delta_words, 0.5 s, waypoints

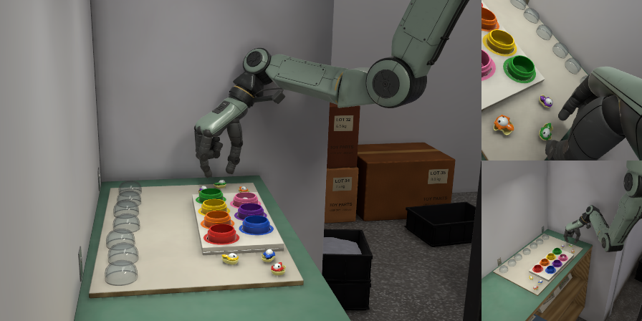R -49 409 1383, 0 100 0, -87 0 -49, 22, tips 19 28 148, 20 85 150, 8 53 89, -13 48 80. Base. Camera 464, 0 27 96, 100 -1 0

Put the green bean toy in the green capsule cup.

R right 1 down 25 near 6 tipaway 0 close 1t500500500i500499500m500500500r500500500 B500500500
